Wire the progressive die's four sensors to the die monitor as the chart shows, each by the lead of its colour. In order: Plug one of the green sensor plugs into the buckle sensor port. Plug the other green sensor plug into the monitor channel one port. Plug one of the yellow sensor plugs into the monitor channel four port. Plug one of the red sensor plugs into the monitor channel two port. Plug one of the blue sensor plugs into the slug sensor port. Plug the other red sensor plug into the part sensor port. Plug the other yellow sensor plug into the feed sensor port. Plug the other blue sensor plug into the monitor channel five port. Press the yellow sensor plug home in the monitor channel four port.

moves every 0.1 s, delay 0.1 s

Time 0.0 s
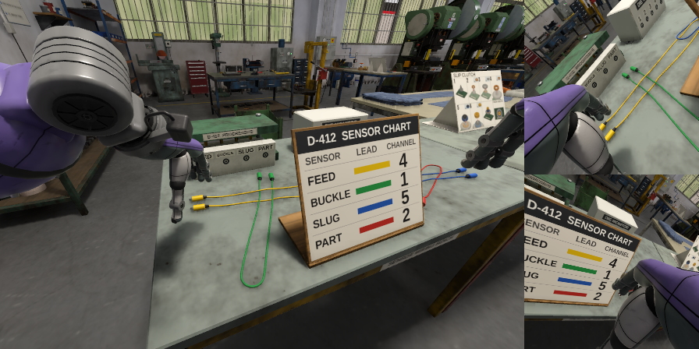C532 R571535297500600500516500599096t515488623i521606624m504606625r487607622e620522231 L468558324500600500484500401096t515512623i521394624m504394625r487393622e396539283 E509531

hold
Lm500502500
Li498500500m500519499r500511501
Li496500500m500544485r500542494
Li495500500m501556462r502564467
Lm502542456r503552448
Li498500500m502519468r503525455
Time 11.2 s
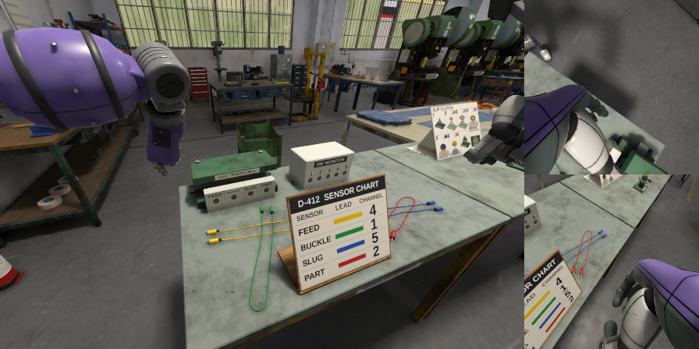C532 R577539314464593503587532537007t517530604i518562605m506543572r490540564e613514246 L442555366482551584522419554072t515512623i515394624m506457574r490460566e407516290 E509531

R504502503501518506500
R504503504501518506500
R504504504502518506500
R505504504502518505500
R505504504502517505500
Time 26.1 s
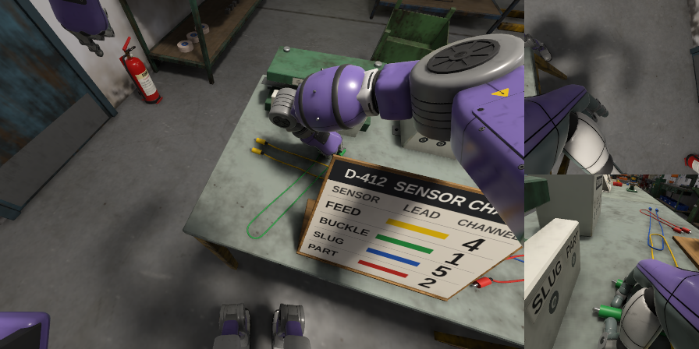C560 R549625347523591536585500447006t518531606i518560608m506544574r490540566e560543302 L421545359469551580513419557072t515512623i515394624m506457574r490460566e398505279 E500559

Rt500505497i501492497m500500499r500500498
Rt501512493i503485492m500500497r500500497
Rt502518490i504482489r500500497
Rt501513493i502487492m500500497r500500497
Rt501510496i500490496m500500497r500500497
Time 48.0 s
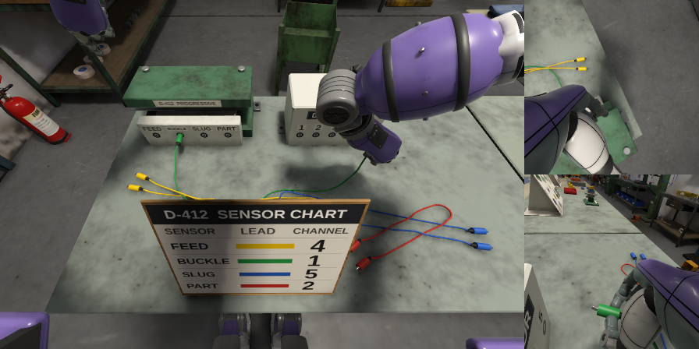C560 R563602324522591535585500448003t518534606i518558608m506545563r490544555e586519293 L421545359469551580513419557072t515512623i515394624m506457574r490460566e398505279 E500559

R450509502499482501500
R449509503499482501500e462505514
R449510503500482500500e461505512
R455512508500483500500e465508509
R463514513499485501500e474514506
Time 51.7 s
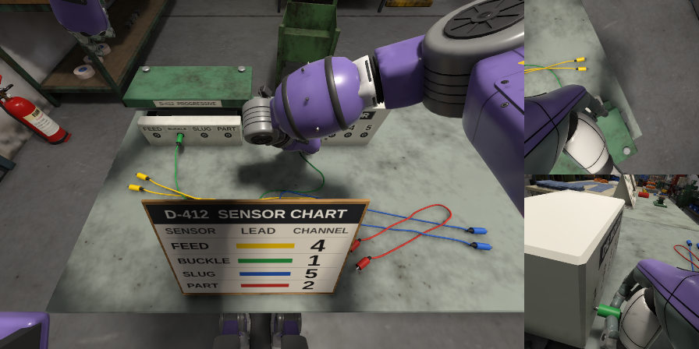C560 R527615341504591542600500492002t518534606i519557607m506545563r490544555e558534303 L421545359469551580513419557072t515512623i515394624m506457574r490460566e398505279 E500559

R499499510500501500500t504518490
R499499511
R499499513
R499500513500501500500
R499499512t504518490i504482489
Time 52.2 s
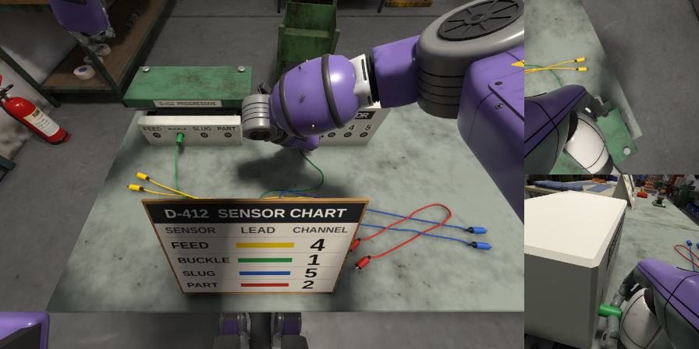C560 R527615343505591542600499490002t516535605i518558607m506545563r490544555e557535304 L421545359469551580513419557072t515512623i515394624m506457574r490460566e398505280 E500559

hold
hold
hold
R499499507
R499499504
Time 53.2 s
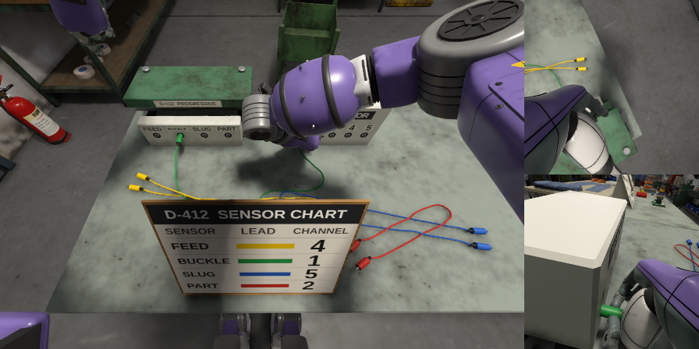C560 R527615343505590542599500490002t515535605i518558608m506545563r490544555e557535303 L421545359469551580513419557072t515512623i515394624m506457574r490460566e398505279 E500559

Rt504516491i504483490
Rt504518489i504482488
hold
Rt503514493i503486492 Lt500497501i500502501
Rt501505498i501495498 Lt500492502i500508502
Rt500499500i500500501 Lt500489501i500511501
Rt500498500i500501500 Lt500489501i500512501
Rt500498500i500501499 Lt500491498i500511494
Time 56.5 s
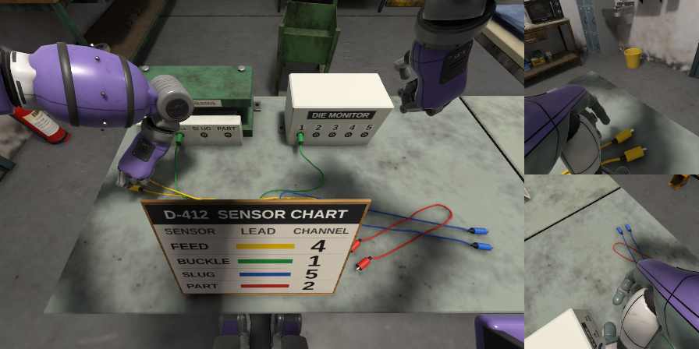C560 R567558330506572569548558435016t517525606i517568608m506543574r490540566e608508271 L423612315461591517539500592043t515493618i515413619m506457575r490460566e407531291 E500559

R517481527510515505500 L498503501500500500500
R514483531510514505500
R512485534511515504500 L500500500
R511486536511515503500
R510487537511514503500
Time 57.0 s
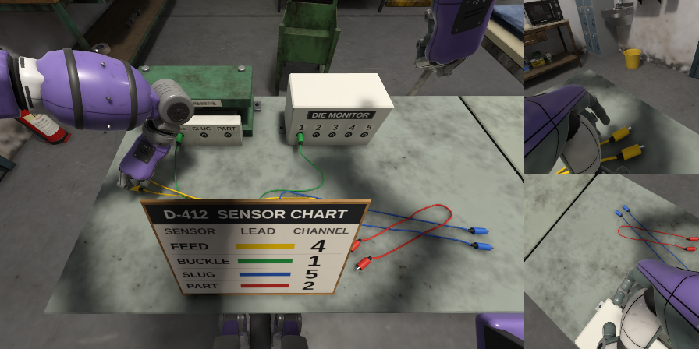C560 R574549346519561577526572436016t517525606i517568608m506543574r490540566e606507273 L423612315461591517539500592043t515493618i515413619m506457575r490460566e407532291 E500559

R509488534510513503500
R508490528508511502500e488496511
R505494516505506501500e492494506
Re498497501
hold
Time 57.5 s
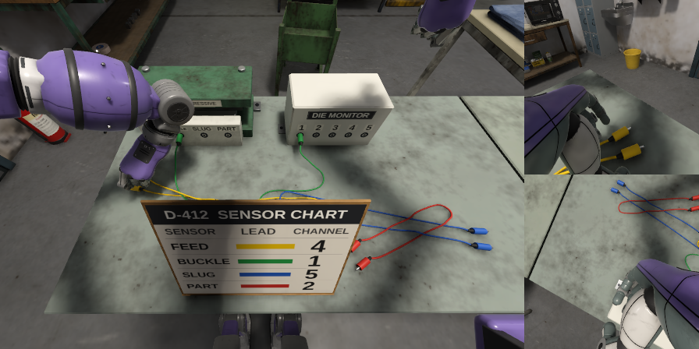C560 R579544360531551580512581443016t517525606i517568608m506543574r490540566e600506279 L423613316461591517539500592043t515493618i515413619m506457575r490460566e408532291 E500559

hold
L501504506500499500500
L501508512
L501510514499499500500
L500511513
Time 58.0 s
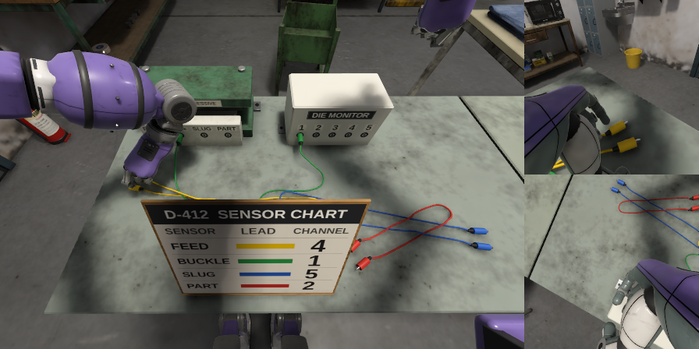C560 R579544360531551580512581443016t517525606i517568608m506543574r490540566e601506279 L423615319461591516538500593043t515493618i515413619m506457575r490460566e411534293 E500559

L498513510500499500500
L496513506
L494511499
L494508493
L494504488
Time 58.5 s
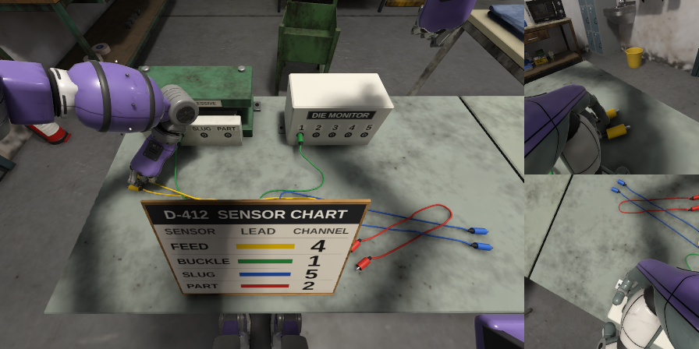C560 R579544360531551580512581443016t517525606i517568608m506543574r490540566e601506278 L421621321461591515537501593043t515493618i515413619m506457575r490460566e413538294 E500559

L494501487
L496500492
hold
hold
L500500500t500498497i500503496
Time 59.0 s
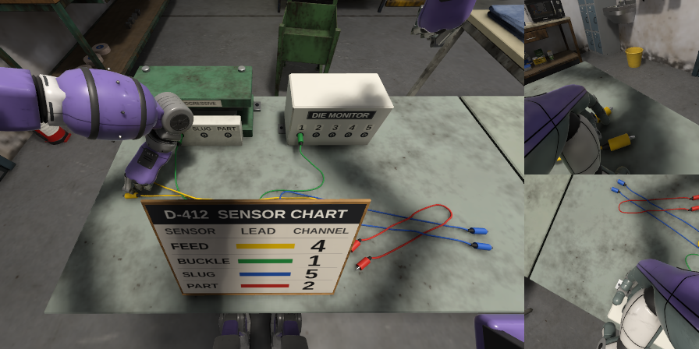C560 R579544360531551580512581443016t517525606i517568608m506543574r490540566e601506279 L419622317461591515537500593043t515493618i515413619m506457575r490460566e409537292 E500559

Lt501491488i501509488
Lt501488489i501512489
Lt501489492i501511493
Lt501491497i501509498
Lt500498499i500502499m500500499r500500499
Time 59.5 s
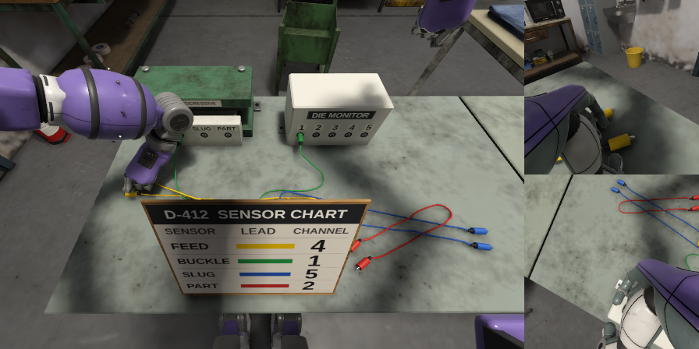C560 R579544360531551580512581443016t517525606i517568608m506543574r490540566e601506279 L419622317461591515537500593023t516480607i516427608m506457575r490460566e409537292 E500559

Lt501493498i501507497m500500497r500500497
Lt501500500i500501500m500500499r500501500
Lt500499500m500500501r500500501
Lt500500501i500501501m500500501r500500501
Lt500492498i501509497m500500498r500499498
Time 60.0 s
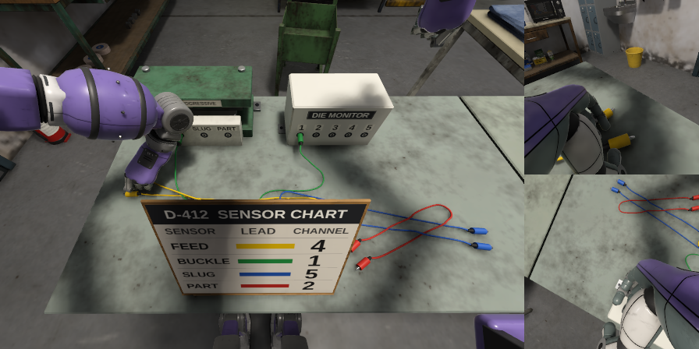C560 R579544360531551580512581443016t517525606i517568608m506543574r490540566e601506279 L419622317461591515537500593017t517476606i517431607m506457574r490460566e409537292 E500559

L500501500t500499500i500502500m500500501r499500500
L499502500i499497501m500500501r500500501
L499502500
L499503500
L499504500i500499500
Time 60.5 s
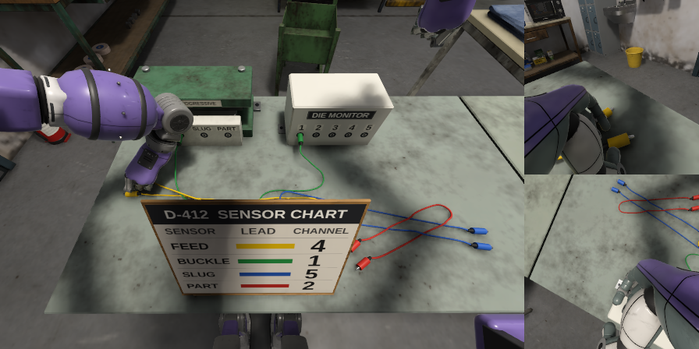C560 R579544360531551580512581443016t517525606i517568608m506543574r490540566e601506279 L419622317461591515537500593015t517474606i517432608m506457574r490460566e409538292 E500559

L499504501
L499505501
L499505501
L499504501
L499503500
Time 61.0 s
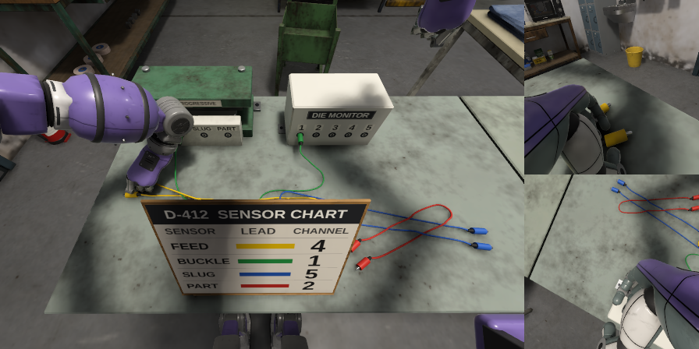C560 R579544360531551580512581443016t517525606i517568608m506543574r490540566e601506279 L418625318461591515537500593016t517474606i517431607m506457574r490460566e410539292 E500559

L499502500
hold
Lt500498500i500503500
Lt500496501i500505501
hold
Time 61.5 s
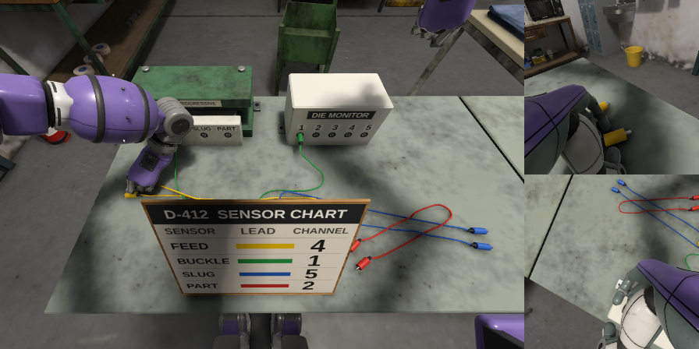C560 R579544360531551580512581443016t517525606i517568608m506543574r490540566e600506279 L418625318461591516537500593014t517474606i517432607m506457574r490460566e410540292 E500559

Li500505500
Lt500498500i501505500
Lt500498500i501505500
Lt500497500i501505500
Lt500497500i501505500
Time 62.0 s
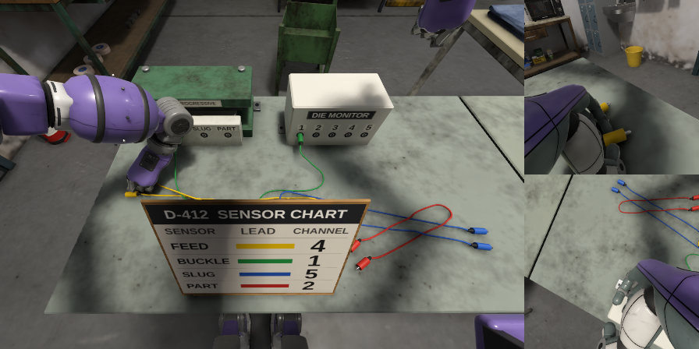C560 R579544360531551580512581443016t517525606i517568608m506543574r490540566e600506279 L418625318461591515537500593006t518470606i518440608m506457574r490460566e410540292 E500559

Lt499497500i500505500
Lt500498499i500504498r500500499
Lt501490495i502510494m500500497r500500497
Lt502483491i504516489
Lt502482490i504517488m500500497r500500497
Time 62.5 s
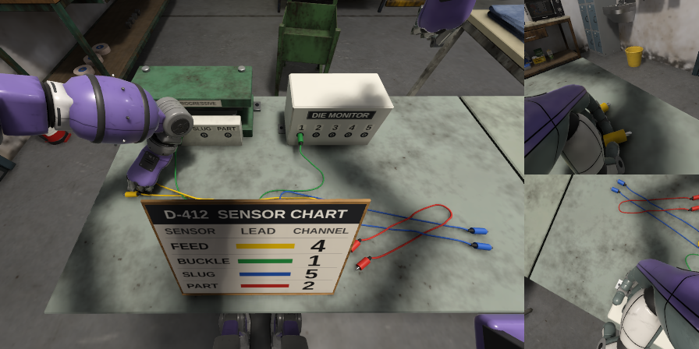C560 R579544360531551580512581443016t517525606i517568608m506543574r490540566e601506279 L418625318461591515537500593002t518467606i519443608m506457573r490459564e410540292 E500559

Lt501485493i502515491m500500497r500500497
Lt501488495i503513494m500500497
Lt501491496i502510495m500500497r500500497
Lt501489495i503512494m500500497r500500497
L500500500t501486492i503515491m500500497
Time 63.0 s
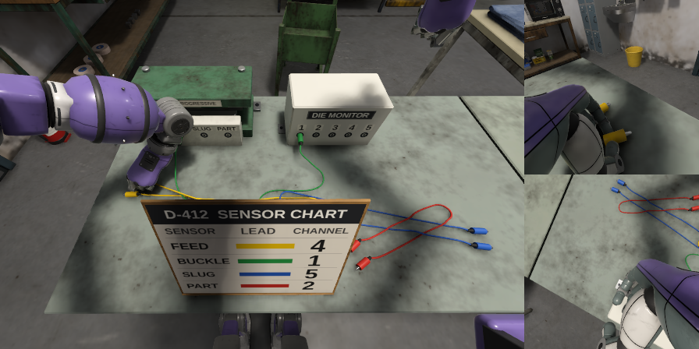C560 R579544360531551580512581443016t517525606i517568608m506543574r490540566e601506279 L418625318461591515537500593002t518466606i519443608m506457568r490459560e410540292 E500559

L500493500t501487493i501514491m500500497r500499497
L500485500t502486492i498514491m500500497
L499477500500505500500t503490495i500511494m500500497r500499498
R500500500 L500473499500510500500t502492496i501509496m500499498r500499499
L500475499500514500500e492479496
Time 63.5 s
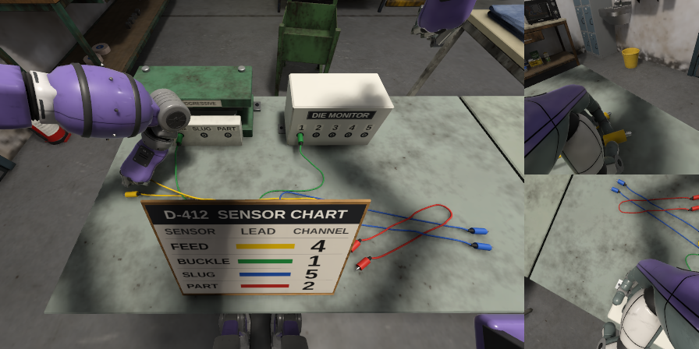C560 R579544360531551580512581443016t517525606i517568608m506543574r490540566e601506279 L418618318462591517542500591002t518467606i518443608m506456563r490458556e408536291 E500559

L499479499500516500500i502509495m500499499r500499499
L499480499500516500500
L499480499500516500500
L499480499500517500500t501491495i502511494
L499482499500516501500i501510494
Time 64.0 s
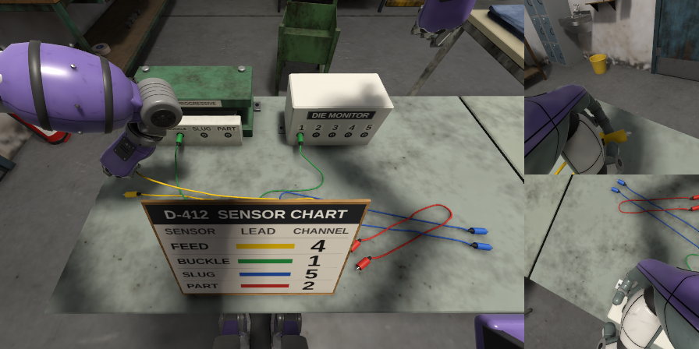C560 R579544360531551580512581443016t517525606i517568608m506543574r490540566e601506279 L418606318469591528567500574003t518467607i519443608m506455562r490457555e402526288 E500559

L500485500500513501500
L500488500499510500500
L500493500499506500500
hold
L500500500
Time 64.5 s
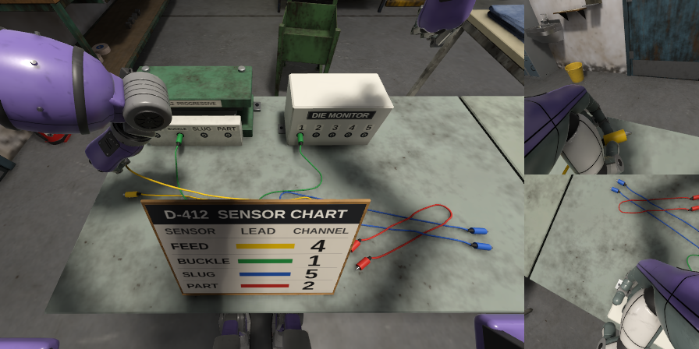C560 R579544360531551580512581443016t517525606i517568608m506543574r490540566e601506279 L418600318475591533580500560002t518467606i518443608m506455562r490457555e399521284 E500559

hold
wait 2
B499500497
B498497488
B497493476
B496490463
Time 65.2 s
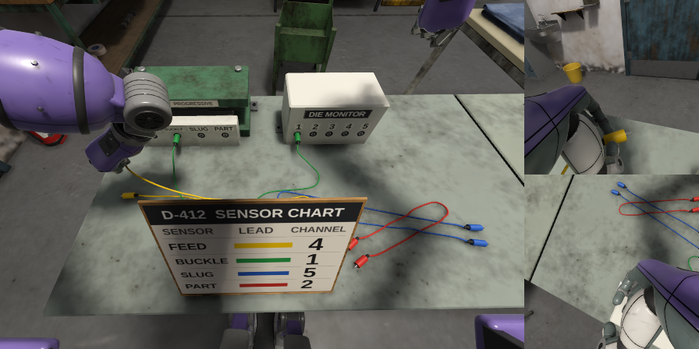C560 R579544360531551580513581443016t517525606i517568608m506543574r490540566e601506279 L418600318475591533580500560002t518467606i518443608m506455562r490457555e399521284 E500559

B494487451
B492484441
B491482435
B490481429
B490480425
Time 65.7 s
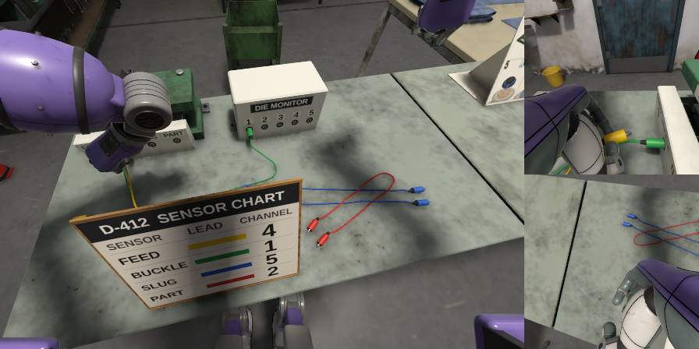C560 R579544360531551580512581443016t517525606i517568608m506543574r490540566e598506282 L418600318474591533580501560002t518467606i518443608m506455562r490457555e396521282 E500559

B490480425
B490480425
B490481429
B491483436
B493485443
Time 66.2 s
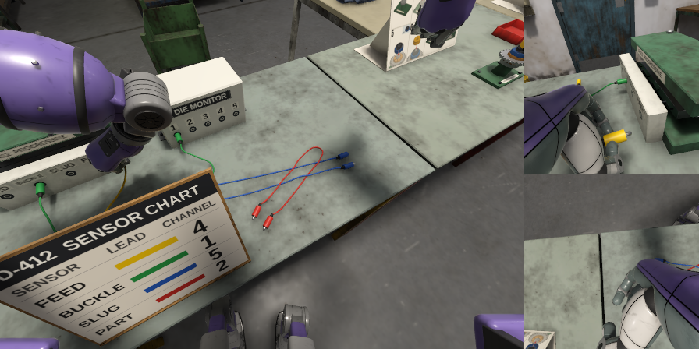C560 R579545360531551580512581443016t517525606i517568608m506543574r490540566e598506281 L418600318474591533580501560002t518467606i518443608m506455562r490457555e396521282 E500559

B494488453
B495490463
B497493476
B499497489
hold
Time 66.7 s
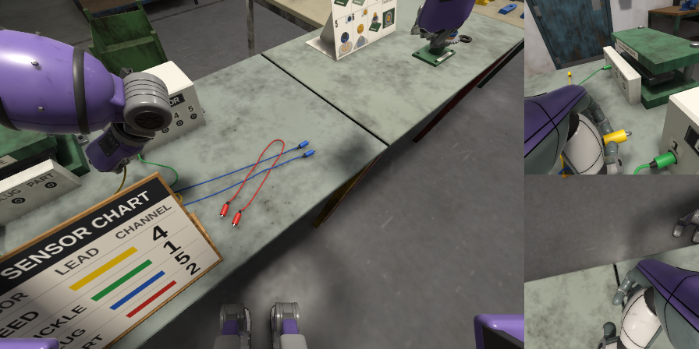C560 R579544360531551580512582443016t517525606i517568608m506543574r490540566e600506279 L418600318474591533580501560002t518467606i518443608m506455562r490457555e398521284 E500559

hold
hold
hold
L509502505
L517504512
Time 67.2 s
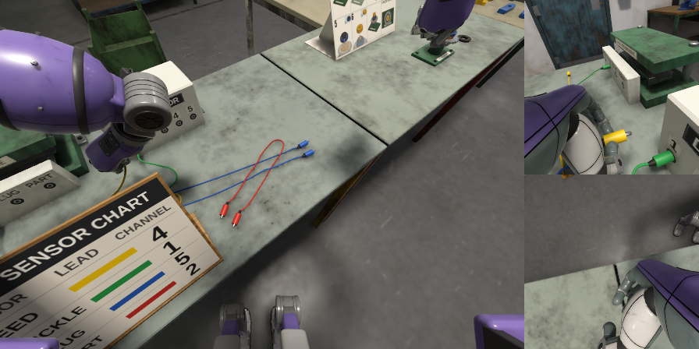C560 R579544360531551580512581443016t517525606i517568608m506543574r490540566e600506279 L418600318474591533580500560002t518467606i518443608m506455562r490457555e399521284 E500559

L525506519
L532508523
L537509526
L538510528t500491495i502511494
L538509528501500499500t501489494i503512492
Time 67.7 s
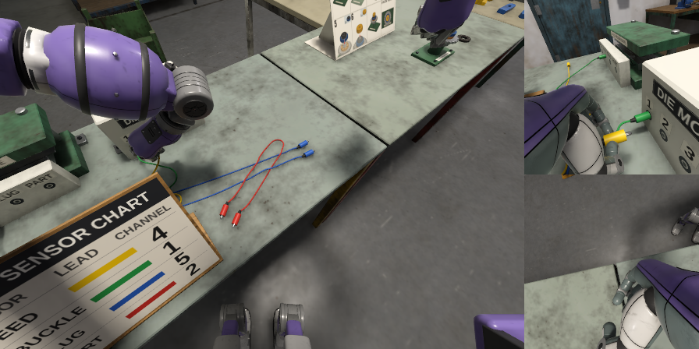C560 R579544360531551580512581443016t517525606i517568608m506543574r490540566e600506279 L435604330474591533580501560002t518467606i518443608m506455562r490457555e413525295 E500559

L537510527t501487493i503514491
L524512527t501485492i503516490
L510515526500500500500t502483490i504517489
L498514521t502481489i504519487
L492511516
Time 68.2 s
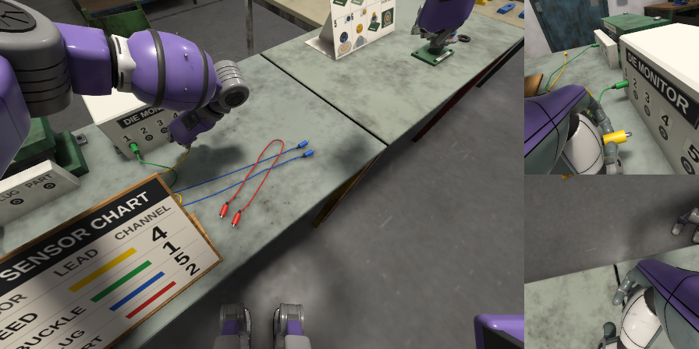C560 R579544360531551580512581443016t517525606i517568608m506543574r490540566e600506279 L448611344474591532579501561002t517466606i519443608m506455562r490457555e432533302 E500559

L491509511
L493507508t502485492i503515491
L496503505t501490495i502511494m500499499r500499499
Lt502492496i502509495m500499500
hold
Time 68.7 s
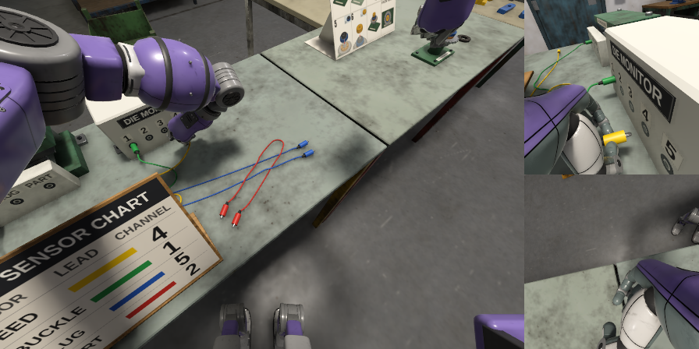C560 R579544360531551580512581443016t517525606i517568608m506543574r490540566e601506279 L444614349475591533579500561003t517466607i518443608m506455562r490457555e434536302 E500559

Lm500500501r500500501
hold
L498501503501499500500
L496501506501497500500
L495501507501497501500
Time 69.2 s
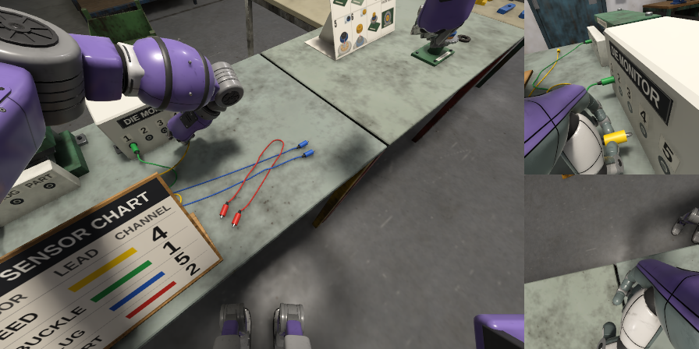C560 R579544360531551580512581443016t517525606i517568608m506543574r490540566e601506279 L444615350474591534579500562003t518467607i519443608m506454562r490456556e434536302 E500559

L495500507501497501500
L497500505
L498500504
L498500503
L498500503
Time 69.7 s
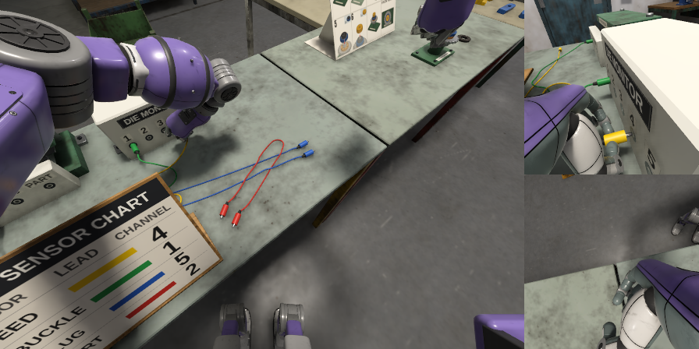C560 R579544360531551580512581443016t517525606i517568608m506543574r490540566e601506279 L442615353472590533577500564003t518467607i519443608m506454562r490456556e436538303 E500559

L498500503
L497500504t501491495i501511494
Lt502489494i502512493
Lt503487492i503514491
Lt503485492i502516490
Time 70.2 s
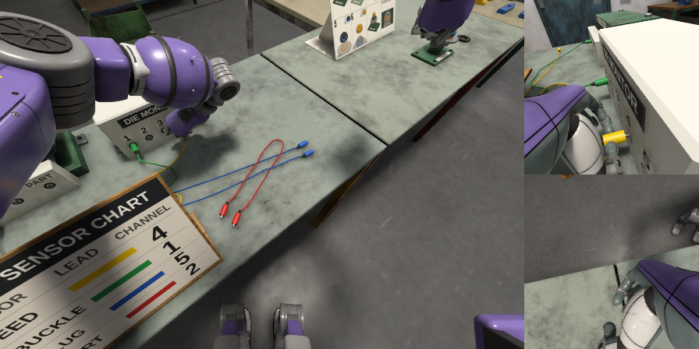C560 R579544360531551580512581443016t517525606i517568608m506543574r490540566e600506279 L441615353472590533576500564002t517466606i524442609m506454562r490456556e436538303 E500559

Lt503482490i498518487
Lt504481489i504520487
hold
Lt503485492i503516490m500500499r500500499
L498500503t503489495i502512494
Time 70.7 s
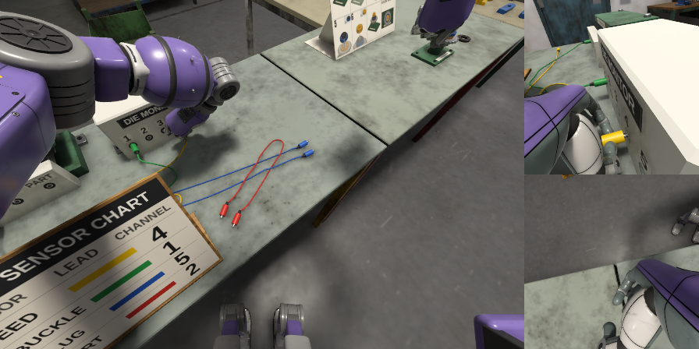C560 R579544360531551580512581443016t517525606i517568608m506543574r490540566e600506279 L441615354472590534577500564002t516466606i518443608m506454562r490456556e436538303 E500559

L496500505500499500500t503491496i502510495
L495500507t504489495i503512493
L494500509t504487493i503515491m500500501r500500501
L493500510500499500500t504485492i501517489
L495500510t505484491i498518487
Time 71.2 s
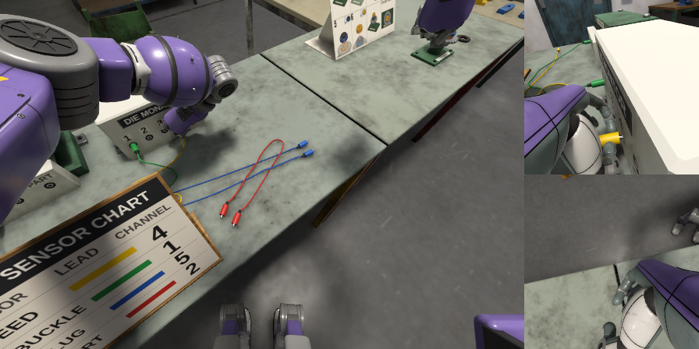C560 R579544360531551580512581443016t517525606i517568608m506543574r490540566e600506279 L439615356472590533576500565002t513465606i521442609m506455562r490456555e438539303 E500559

L496500508t507482490i502520487
Lt508482489
Li504520487
hold
hold
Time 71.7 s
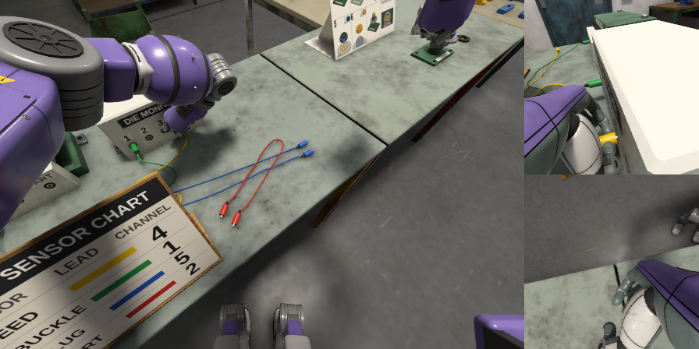C560 R579544360531551580512581443016t517525606i517568608m506543574r490540566e600506279 L439615357472590533576500565002t514465605i518442608m506454563r490456556e438539303 E500559

hold
L499500502
L499500501
L500500500
L501500499
L502500498
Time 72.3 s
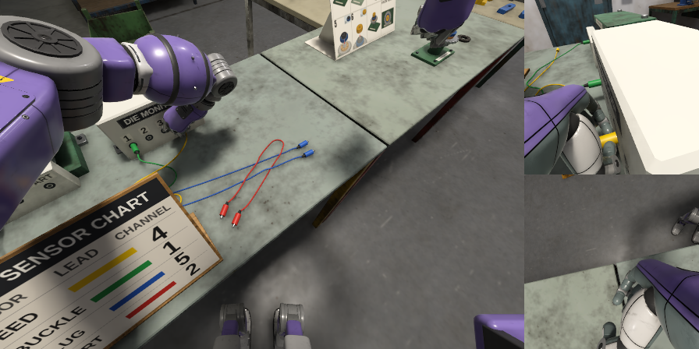C560 R579544360531551580512581443016t517525606i517568608m506543574r490540566e600506279 L439615357471590533576500565002t515465606i518443608m506454563r490456556e438539303 E500559

L502500497t505483490i504519488
Lt505482489i504519487
Lt505481488i505520486
hold
hold
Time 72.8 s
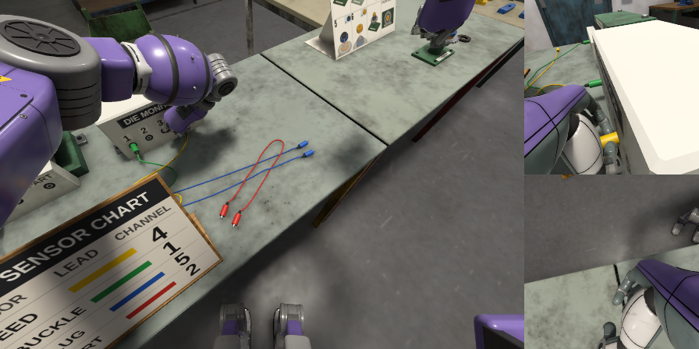C560 R579544360531551580512581443016t517525606i517568608m506543574r490540566e601506278 L439615356472590533576500565002t516466606i518443608m506454563r490456556e438539303 E500559

Lt502490495i502511494
Lt499500500i500501500
Lt500501500i500499500
Lt500502500i500499500
Lt500502499i500498499
L501501499t500503499i500498499
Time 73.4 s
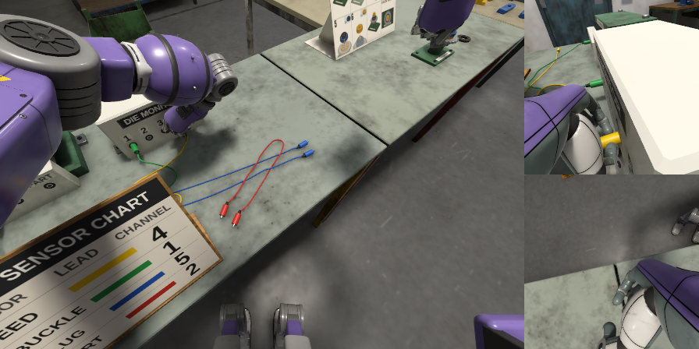C560 R579544360531551580512581443016t517525606i517568608m506543574r490540566e601506279 L439614356472590533576500565005t516468607i518441609m506454563r490456556e438539303 E500559

Lt500508501i499491499m500501504r500502504
Li499492499m500501506r500503506
Lt500503500i499495499r500503507
Lt501499499i500499500m500500506r500501505
L502494498m500500505r500500504
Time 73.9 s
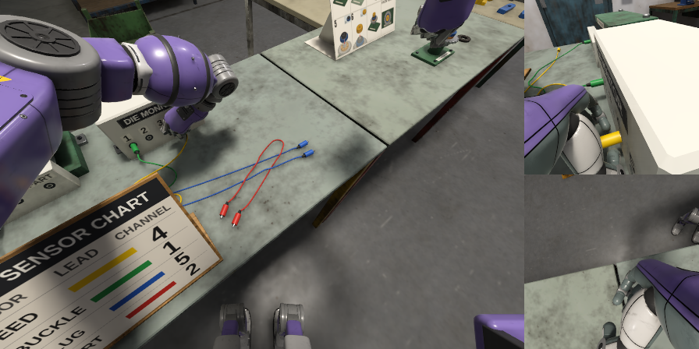C560 R579544360531551580512581443016t517525606i517568608m506543574r490540566e601506279 L440615356472590533576500566016t516475607i517432607m506456568r490460562e438539303 E500559

L505483494m500501505r500500503
L509475489500496500500t499506501i499494500
L513474485500489500500t498511502i498489501
L515480484500484500500t497515509i498484509
L514488485499482500500t498513511i499489510e511495502
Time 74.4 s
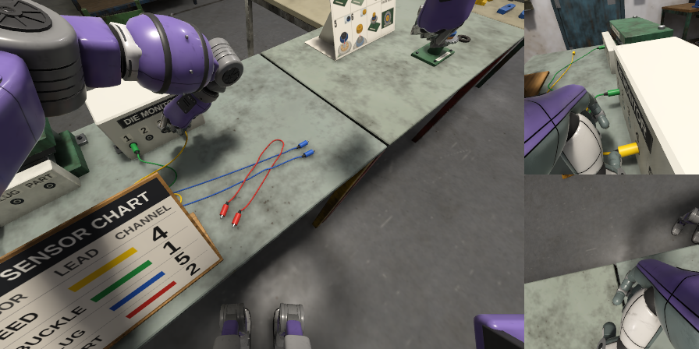C560 R579544360531551580512581443016t517525606i517568608m506543574r490540566e601506279 L444604351468590530568499573025t516481608i516425609m506457574r490460566e436533303 E500559

L513491485499481500500t499508508e514493503
L512492486500481500500i500497504e511495502
L512492486500481500500t500502502e508499501
L512492486500480500500t501501501i500498501
L512493486499481499500
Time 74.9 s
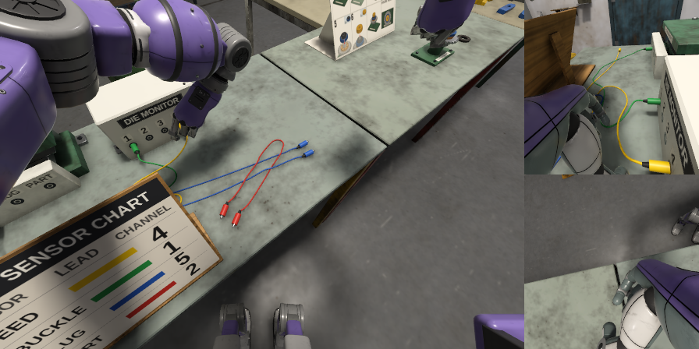C560 R579545360531551580512581443016t517525606i517568608m506543574r490540566e601506279 L451599341459590516535499594042t515492619i515414620m506457574r490460566e442531304 E500559

L512494486499481499500
L512495486500480500500
L512496485500480500500
L512498485500481500500e498496500
L512500485500481500500e496497500
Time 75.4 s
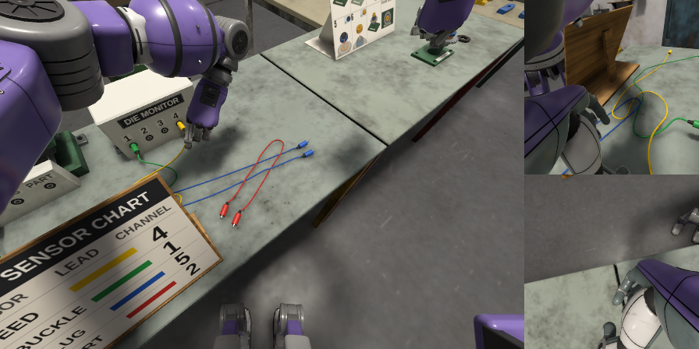C560 R579545360531551580512581443016t517525606i517568608m506543574r490540566e600506279 L457597333457590501502500600042t515492618i515414620m506457574r490460566e441532304 E500559

L512502485500481500500e494500500
L512504485499481499500
L512503485500480499500
L512504485500480499500
L512504485500481500500
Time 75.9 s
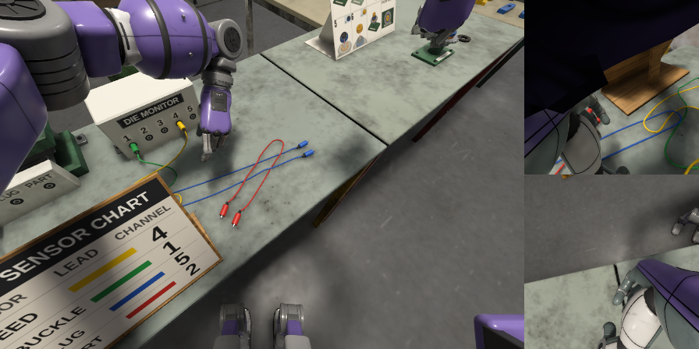C560 R579544360531551580512581443016t517525606i517568608m506543574r490540566e601506279 L464598324459590486466499594042t515492618i515414620m506457574r490460566e437532303 E500559

L512504485499481500500
L511504485500481499500
L511504485500481499500
L511504484500481499500
L511504485500481499500
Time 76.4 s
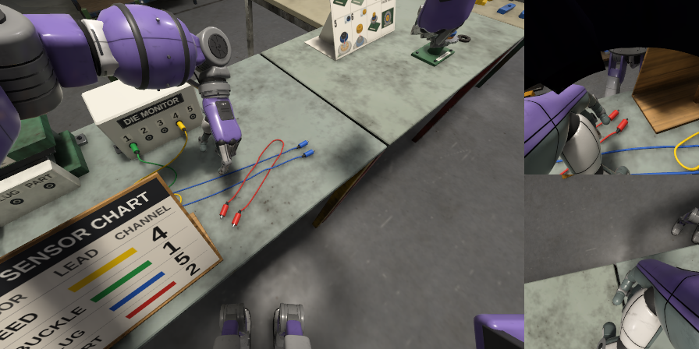C560 R579544360531551580512581443016t517525606i517568608m506543574r490540566e601506279 L472600315468590472433499574042t515492618i515414620m506457574r490460566e426533300 E500559

L512503485500480499500
L511504485500481500500
L510505484500481500500
L509508484500481499500
L506512484500482499500
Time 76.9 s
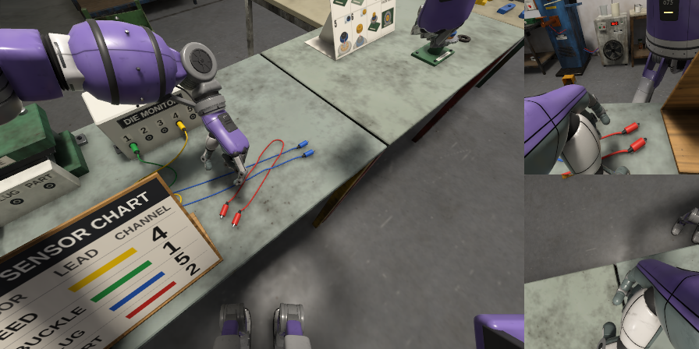C560 R579544360531551580512581443016t517525606i517568608m506543574r490540566e600506279 L478603306480590462411499545042t515492618i515414620m506457574r490460566e415534295 E500559

L502518486500485499500
L499521488500489499500
L498520490500491500500
L498514494500494500500
hold
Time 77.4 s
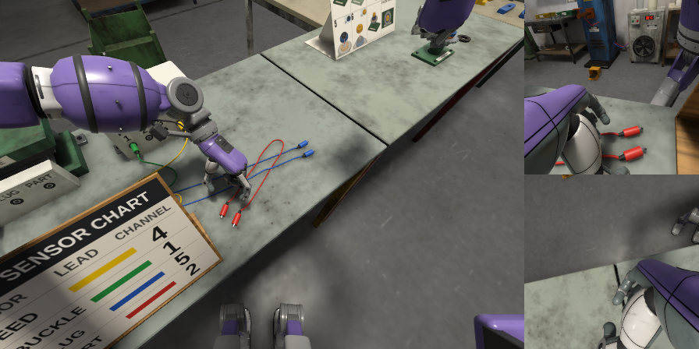C560 R579544360531551580512581443016t517525606i517568608m506543574r490540566e601506279 L478612300488590459404499526042t515492618i515414620m506457574r490460566e408537291 E500559

hold
L500500500
hold
L497502498
L491506496
L487509494
